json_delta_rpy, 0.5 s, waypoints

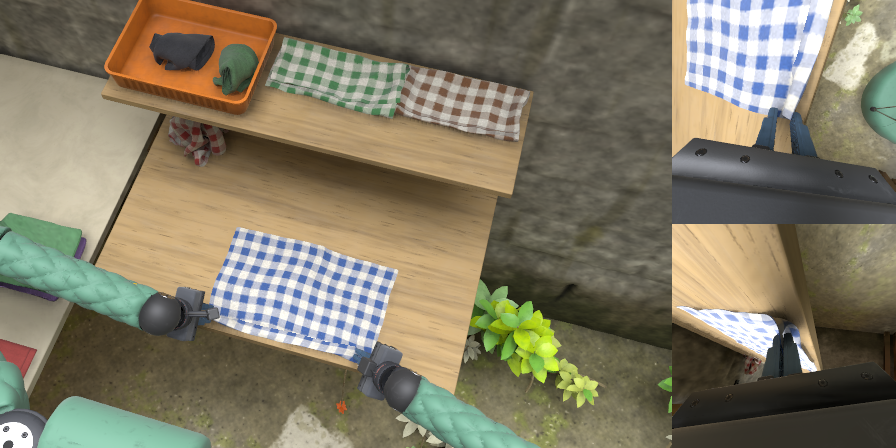R 521 -225 28, 44 56 -70, -89 14 -44, 2. L 518 140 29, 42 -20 -89, -91 -4 -42, 19. Base. Camera -19 -317 1705, 45 12 -89, 28 -96 1

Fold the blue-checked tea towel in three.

{"right": {"position": {"x": -0.3, "y": 0.4, "z": 0.2}, "rotation": {"roll": 0.0, "pitch": -0.1, "yaw": 0.0}, "grip": 0.05}, "left": {"position": {"x": 0.0, "y": 9.4, "z": 38.2}, "rotation": {"roll": 1.7, "pitch": 9.4, "yaw": -4.9}, "grip": 0.21}}
